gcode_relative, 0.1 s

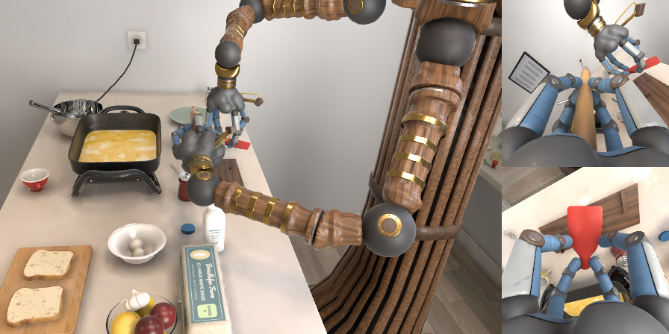R 523 -178 174, 0 0 -100, 91 41 0, 47, tips 0 -46 177, 46 1 178, 2 21 177, -23 -3 177. L 628 19 299, 0 -100 8, -100 0 0, 21, tips 0 20 178, 20 0 179, 0 -20 179, -20 0 178. Base. Camera 704 1191 844, -18 -85 -49, -98 16 8

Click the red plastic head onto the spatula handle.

T1 G91 G1 X6.9 Y-6.5 Z11.6 A-0.1 B0.4 C8.9 S32.5
T2 G91 G1 X-0.2 Y-0.3 Z0.1 A0.0 B0.0 C0.0 S5.9
T2 M100 (thumb) 0.0 -0.4 -1.0
T2 M100 (index) -1.3 -0.1 -0.3
T2 M100 (ring) 1.3 0.0 -1.3
